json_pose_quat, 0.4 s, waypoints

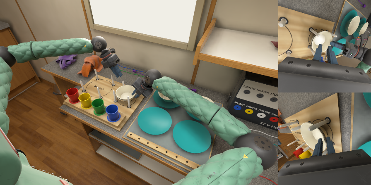R 725 45 79, -1 55 -83, 0 -83 -55, 15. L 753 171 168, 0 -54 -84, 0 -84 54, 18. Base. Camera 137 -334 765, 62 37 -69, 49 -87 -3
{"right": {"position": [0.725, 0.045, 0.079], "rotation": [0.288, -0.958, 0.000, 0.003], "gripper": 0.015}, "left": {"position": [0.753, 0.171, 0.168], "rotation": [0.283, 0.959, 0.000, -0.001], "gripper": 0.018}, "base": [0.000, 0.000, 0.000]}

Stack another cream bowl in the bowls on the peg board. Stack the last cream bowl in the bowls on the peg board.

{"right": {"position": [0.727, 0.021, 0.097], "rotation": [0.274, -0.962, -0.001, 0.000], "gripper": 0.026}, "left": {"position": [0.787, 0.097, 0.166], "rotation": [0.283, 0.959, 0.000, 0.001], "gripper": 0.026}}
